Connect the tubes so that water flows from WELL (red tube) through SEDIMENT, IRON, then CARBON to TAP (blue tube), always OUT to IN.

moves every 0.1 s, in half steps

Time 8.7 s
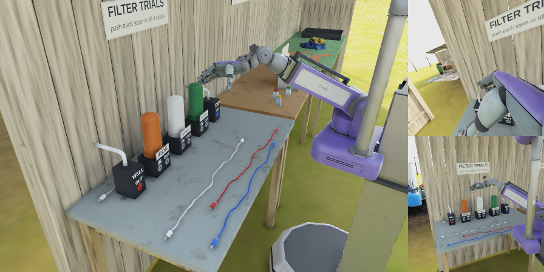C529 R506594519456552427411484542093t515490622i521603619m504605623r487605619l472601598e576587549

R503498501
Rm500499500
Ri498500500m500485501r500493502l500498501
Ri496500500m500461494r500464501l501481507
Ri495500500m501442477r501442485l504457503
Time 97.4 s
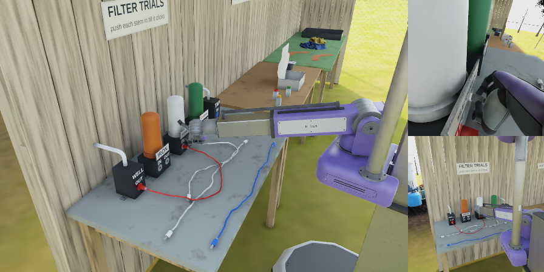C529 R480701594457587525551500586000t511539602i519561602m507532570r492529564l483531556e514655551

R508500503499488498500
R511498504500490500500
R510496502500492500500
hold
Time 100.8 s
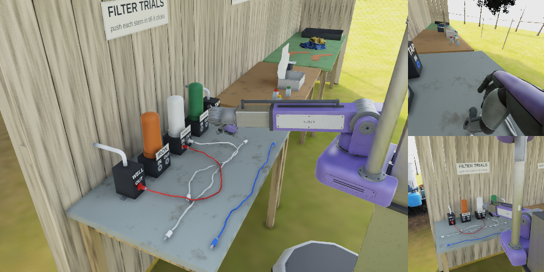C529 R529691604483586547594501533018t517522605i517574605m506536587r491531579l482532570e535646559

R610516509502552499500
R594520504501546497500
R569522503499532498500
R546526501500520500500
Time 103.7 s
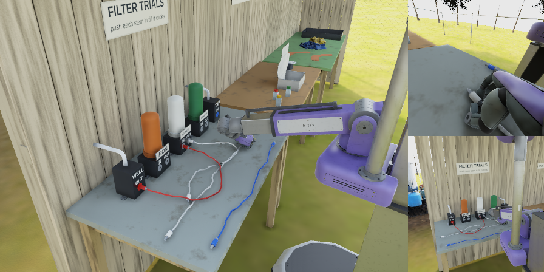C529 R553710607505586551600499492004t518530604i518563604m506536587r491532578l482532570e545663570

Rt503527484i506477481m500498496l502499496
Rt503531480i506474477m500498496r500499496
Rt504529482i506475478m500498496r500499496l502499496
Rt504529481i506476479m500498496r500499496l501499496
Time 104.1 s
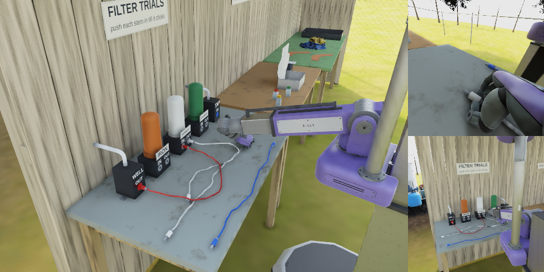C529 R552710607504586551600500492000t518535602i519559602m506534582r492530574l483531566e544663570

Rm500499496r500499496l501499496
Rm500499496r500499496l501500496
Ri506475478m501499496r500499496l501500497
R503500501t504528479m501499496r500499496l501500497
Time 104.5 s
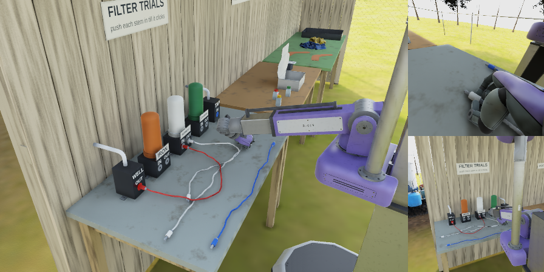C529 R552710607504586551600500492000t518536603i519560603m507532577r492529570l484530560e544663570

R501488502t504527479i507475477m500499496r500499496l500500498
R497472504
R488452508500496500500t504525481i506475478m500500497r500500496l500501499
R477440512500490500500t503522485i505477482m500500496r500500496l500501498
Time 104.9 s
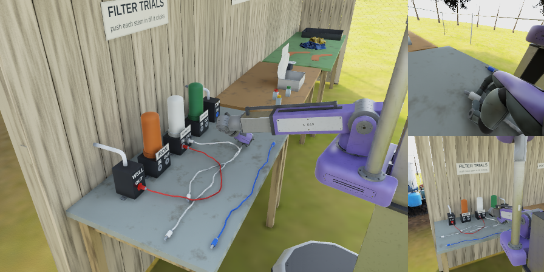C529 R552707607505586551600499492000t518537603i519560603m507532573r492528567l483530558e544659571

R458438519500472500500t503518488i505480485m500499496r500500496l500500497
R442442527500456500500t502514491i503483488m500500497r500500496l500500498
R432454530500444500500t503517488i504480485
R430466531500440500500t503520486i505478482m500501500r500500499l501501501
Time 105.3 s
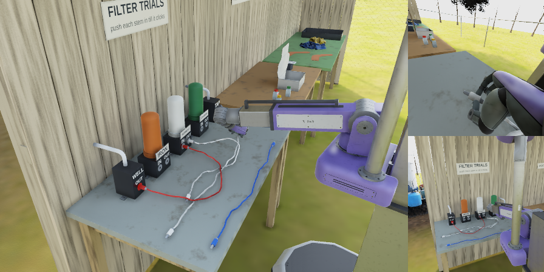C529 R541695611492586550599499516000t517536603i519561604m507531568r492528563l483531555e541650569

R430480531500438500500t504523484i505476479
R430488531501436502500t505525481i507474476m500501501r500501500l501500502
R434496529499438503500t505526479i507473474
R438500527499438503500
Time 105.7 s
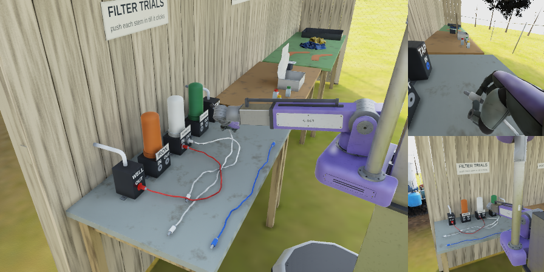C529 R527693617474587542584499554000t517537603i519560604m507532569r492529564l483531556e541648568

R443506525500438500500
R449508524500438500500
R456512520501442502500
R463514516499448503500
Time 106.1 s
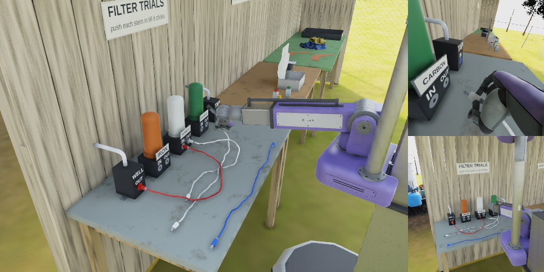C529 R516695621460587529558499582000t517537603i519561604m507532570r492529564l483531556e545649571

R468518516499454503500
R470520515498460501500
R468524516500472500500
R468526516501482502500
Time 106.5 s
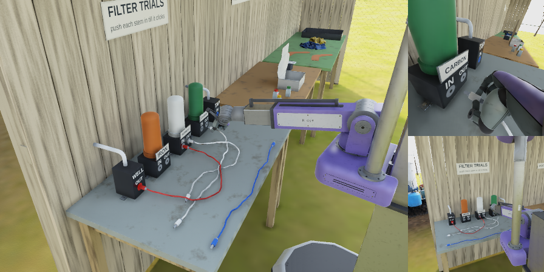C529 R509699623454587517535500594000t517537603i519561604m507532570r492529564l483531556e547652576

R480518513t505525481i507474476
Rt504521485i506477480
Rt503519487i505478482
R502498499t502516490i504481486m500499499r499499498l500500499
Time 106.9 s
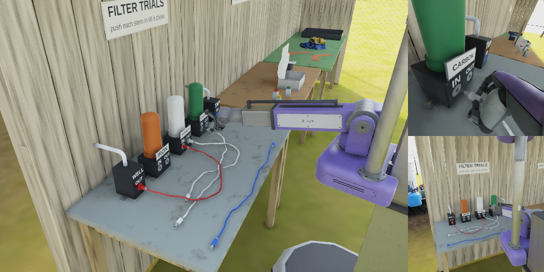C529 R506701625453587516532500595000t518537603i519560604m507532570r492529564l483531556e546654578

Rt502511494i503485490
Rr499500498l501500500
R501498502r500501500l501500501
R493500504501496502500
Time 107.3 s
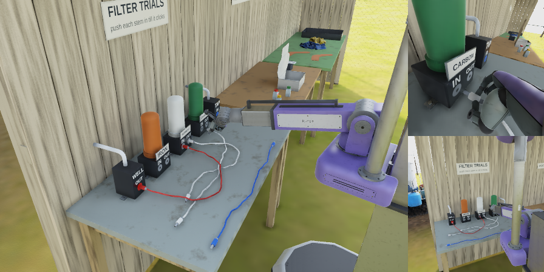C529 R506701624453587516532500595000t517536604i519561604m507532569r492528563l483531555e545654578

R483500506501494502500t502512493m500501501l500500502
R480500506
R483500506501498502500
R488498506
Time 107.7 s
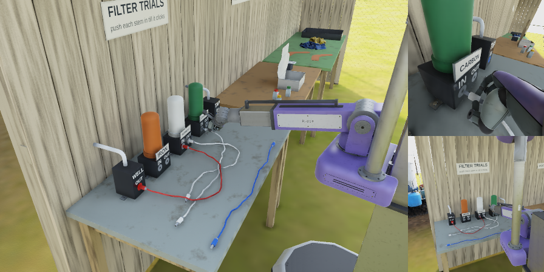C529 R502701626452586515529500596000t518536603i520560604m507532569r492529564l483531556e543655579

R490498507
R491498505
R493500504500502500500
R490500503t503513493i503484489l501500501
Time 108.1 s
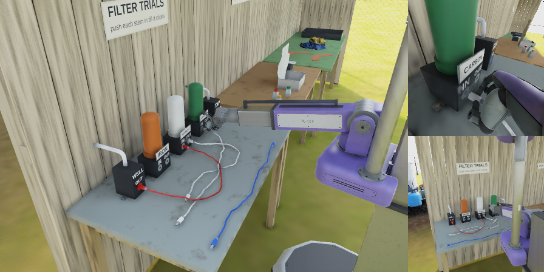C529 R500701626452586516530499596000t517536603i519561604m507532570r492529564l483531556e541655580

R488500504498504501500t504517491i504481486
R485500505t504520488i505479483
R485500505500504500500t504522485i506477481
R480502506500504500500t505525483i507476478
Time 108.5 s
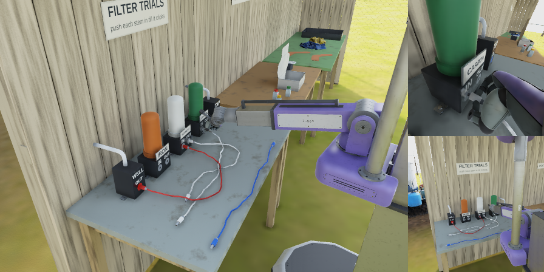C529 R499701627452586516532500595000t517536603i519560603m507532570r492529564l483531556e539656580

R476502506500506500500t506527480i507474476
R472504507t506527479i507475478
R471504506500504500500
R477504503
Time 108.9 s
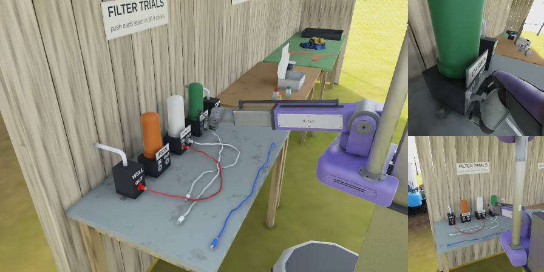C529 R497701628452586518536500593000t515537602i519560602m507532570r492529564l483531556e536656581

hold
R479504504
hold
hold
R488502504499494498500
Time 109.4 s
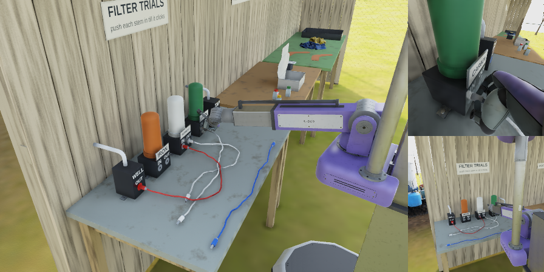C529 R497701628452585519537500593000t514538602i519561602m507533570r492529564l483531556e535656580

R498500501499488498500
R504500500501486497500
R511498499501488497500
hold
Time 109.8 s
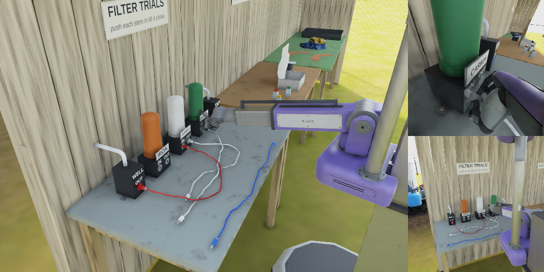C529 R497702628451586516530499596000t518538603i519561602m507532570r492529564l483531556e539656581

R506498499499496498500t504524480i506475480
hold
Rt504526478i507474479
hold
Rt502515491i503485491
Rt501500500i501500500r500500501l499500500
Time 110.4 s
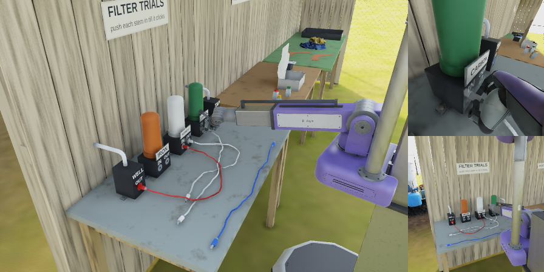C529 R498701628452586515529499596000t518537603i519561602m507532570r492529564l483531556e539655581

Rt500499500i500501500r500499500l500499500
Rr500500499l501500500
Rt500499499i500500499r500500499l501500500
hold
Rt499495499i499504500m500500501r500500501l500500501
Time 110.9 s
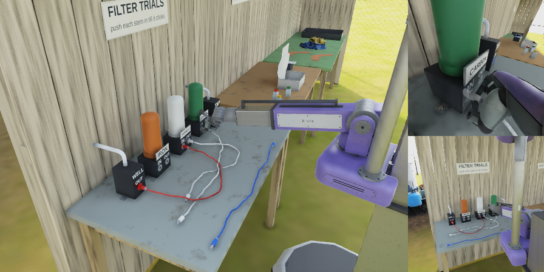C529 R498702627452586515529499596000t518535604i519563602m507533570r492529564l483531556e539655581

Rt498492501i498506502m500501508r500500505l500500502
Rt499492501i498507502m500502509r499501509l500501507
Rt500497500i499502502r499501507l500501511
R504490494i500499501r499502508l500501510
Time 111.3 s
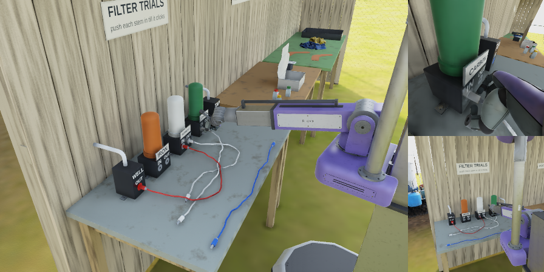C529 R498702627452586515529499596010t517527604i517570604m507534578r492529572l483531562e540655581

R507476478m499501503r500501503l500500505
R504464451500496500500t500496500i500503500r500501503l500500504
R496462421500488500500m500501503r500501502l500501502
R486466393498476501500i499503500m500501503l500501502
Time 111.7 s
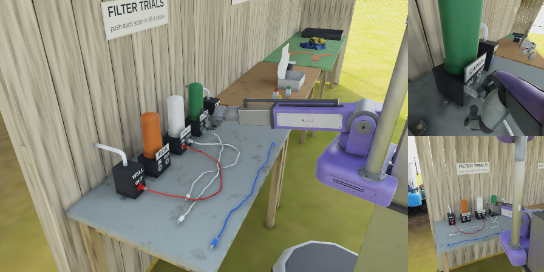C529 R498696619451586514526499597013t517525604i517571605m506535581r492531577l482531568e541651574

R479472371498464501500m500501503l500501502
R478478363498456501500m500501503
R477482362500456500500
R477486366500460500500i500499500m500501502
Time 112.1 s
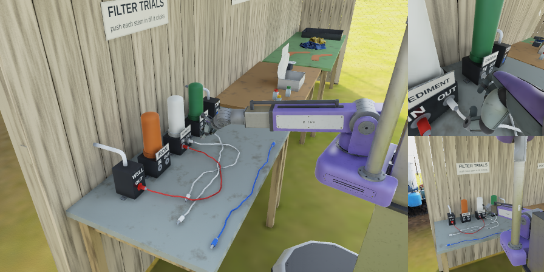C529 R494692594449586501501500600016t517524604i517573605m507536584r491532578l482532570e546647558

R478490370498462501500m500500502
R480492373498464501500
R482492377498466501500m500500502
R482494377498468501500
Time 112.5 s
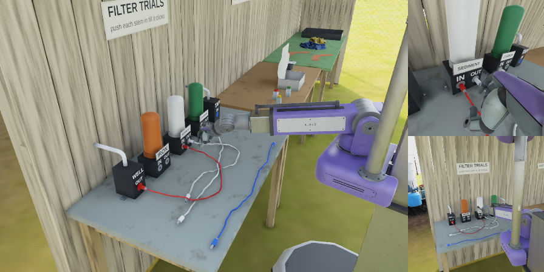C529 R490691569451586490479500598015t517524604i517572605m507536586r491532578l482532570e548646543

R484496380498468501500
R484496380498468501500
R485496382498470501500
R487496381498470501500
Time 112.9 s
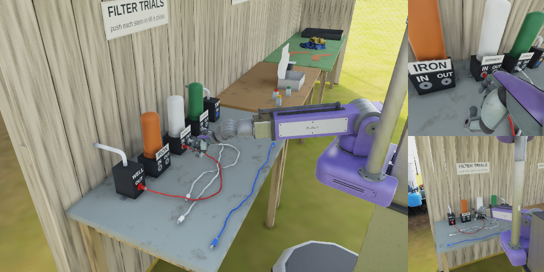C529 R487690549453586481462500592015t517524604i517572605m507536587r491532578l482532570e549646530

R488498380498470501500
R487500378498468501500
R487500377498468501500
R488502376498468501500
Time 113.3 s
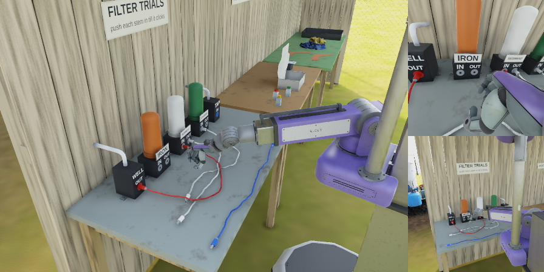C529 R484691523458586471443500582015t517524604i517572605m507536587r491532578l482532570e549646517

R491502372500466500500
R491502368500464500500
R493504362497460499500
R494506360497458499500
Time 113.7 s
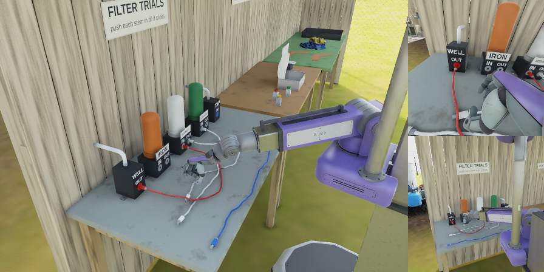C529 R482691497466586463426500567015t517524604i517572605m507536587r491532578l482532570e547646504

R494508357498454501500
R496512365498456501500
R499514384498462501500
R501516414497474499500
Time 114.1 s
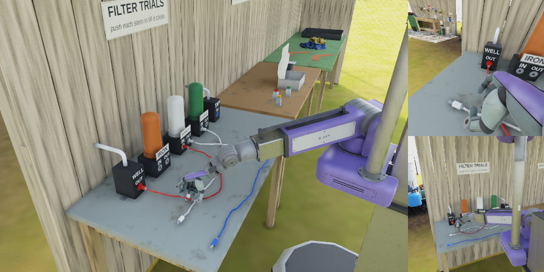C529 R482694472477586455411500545015t517524604i517572605m507536587r491532578l482532570e544648491

R500518444
R502516468
R500508487500498500500
hold
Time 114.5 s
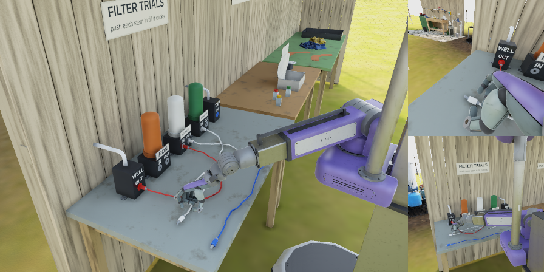C529 R482697464480586453408501539015t517524604i517572605m507536587r491532578l482532570e543651487

R501498502
hold
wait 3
R499498503
hold
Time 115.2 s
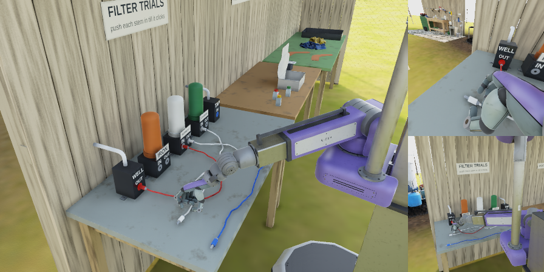C529 R482697464481586453408501539015t517524604i517572605m507536587r491532578l482532570e543651487

hold
hold
R486512503
R472530503499502503500
R468550503
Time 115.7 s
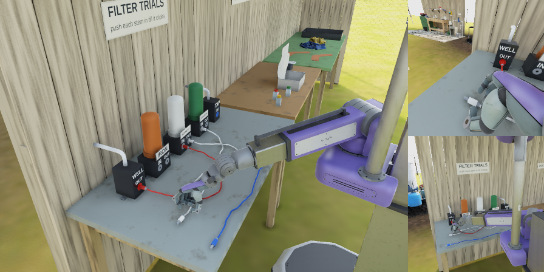C529 R479699464480586453408500539015t517524604i517572605m507536587r491532578l482532570e540653487

R477560503t500501500i500498500
R487554502t500504500i501496499m500500499r500499499
R496540502t500501500i500499500m499500500
R501518502t500504499i501495498m500500499
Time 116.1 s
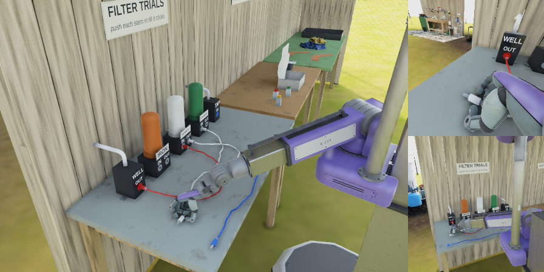C529 R476710464479586453408500540012t517526604i518570605m506536586r492531578l482532570e537662487

Rt500499500i500501500m500500501
hold
R503502501t500501501i500499502
Rt500504501i500497501
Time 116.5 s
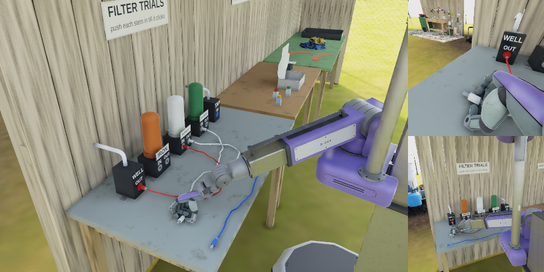C529 R476710464479586453408499540011t518526604i518568604m506536586r492531578l482532570e537663487

hold
Rt500504500i500496500
Rt499503500i500496500
Ri500496500
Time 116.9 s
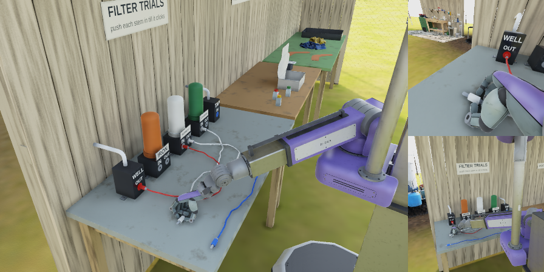C529 R476710464479586453408499540004t518530604i518564604m506536587r492531578l482532570e537663487

Rt499502500i500496500
Rt499503500i500496500
Rt499503500i500496499
Rt500505498i501495497m500500499
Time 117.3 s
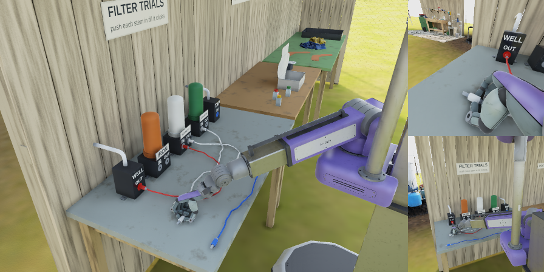C529 R476710464479586453408500540001t518532604i519560604m506536587r492531578l482532570e537663487

Rt501518491i504483489m500499497r500499497l501500498
Rt503528481i506475478m500498496r500499496l501499496
Rt504531478i507474475m500498496r500499496
Ri507474475m500498496r500499496l501499496
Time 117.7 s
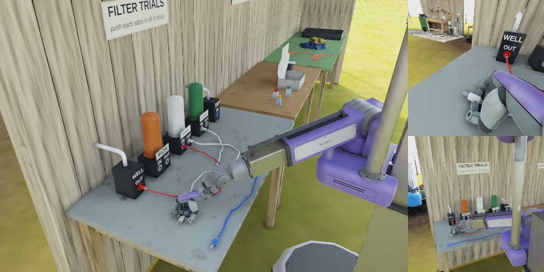C529 R476710464479586453408500540000t519534603i519558603m507534583r492530575l483531566e537663487

Rt504530477m500498496r500499496l501500496
Rm500499496r500499496
Rm500499496r500499496l501500496
R501498502m500499496r500499496l501500496
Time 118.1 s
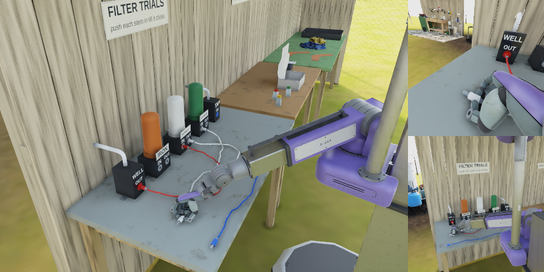C529 R476710464479586453408500540000t519536603i519559603m507533578r492529571l483531562e537663487

R499486503i507473474m500499496r500499496l501500496
R497468508500502500500m500499496r500499496l500500497
R494448523500506500500t502525481i506475478m500499496r500500496l500500497
R490436543500512500500t501521485i505477482m500499496r500500496l500500497
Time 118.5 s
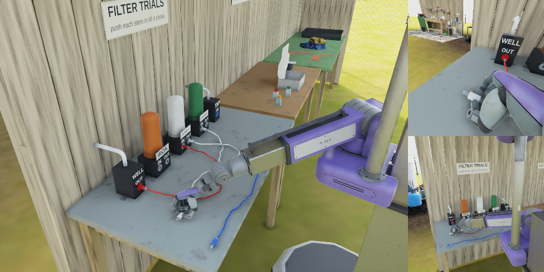C529 R475706466479586453409500541000t519536604i519560604m507531573r492528566l483531557e537659487

R487436567500530500500t501517488i505480486m500499496r500500496l500500497
R485446584502546499500t500513492i503484490m500500497r500500496
R484460596502558499500t501515491i504482488m500501498l500500501
R484470600502560499500t501518488i505479484r500501499
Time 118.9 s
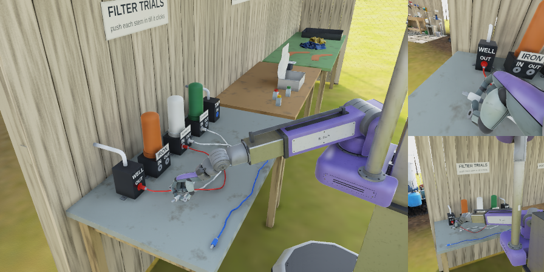C529 R472695480469586460422500562000t518536604i519560604m507531569r492528562l483531554e536650491

R486480604502562499500t502521485i505477481m500501500
R489486607502560499500t503524482i507475478m500501501l501500502
R491492610502562499500t503526480i507474475
R494496611502562499500t504529477i508473472
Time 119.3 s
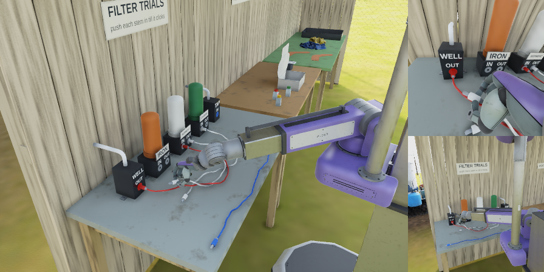C529 R469693501456587475452501588000t518536604i519559604m507532569r492529563l483531556e532647495

R496500607502562499500
R500504606501562497500
R503510602501562497500i508473473
R503512595503560496500
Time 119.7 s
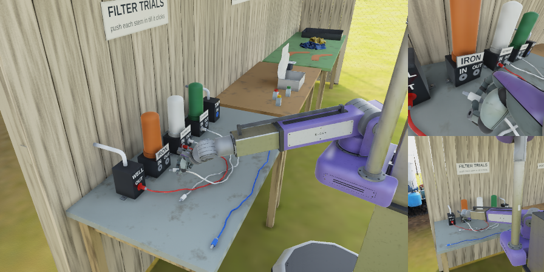C529 R468693521451587493489501599000t518536604i519560604m507532570r492529563l483531556e524648501

R502514584503558496500
R500514574501556497500
R498518566501550497500
R494520559501542497500
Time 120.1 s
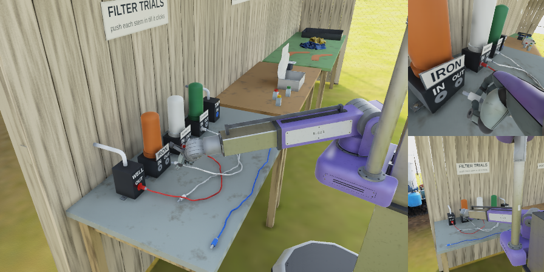C529 R468696536453588511525501597000t518536604i519560604m507532570r492529563l483531556e513650506

R488524547502528499500
R483524538500516500500t503527479i507473475
R487516522t503523483i506476479m500500499l500500499
R496506509500502500500t502520487i505478484m500499498r500499497
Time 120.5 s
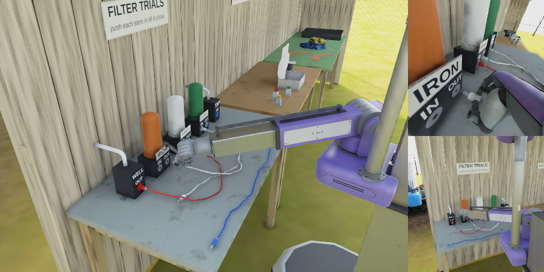C529 R466701544456588517538501593000t518536604i519560604m507532569r492529563l483531555e505654510

Rt502515490i504482487
R503498501t501513492i503484489r500500499
Rm500500501l501500501
R497498504499502498500
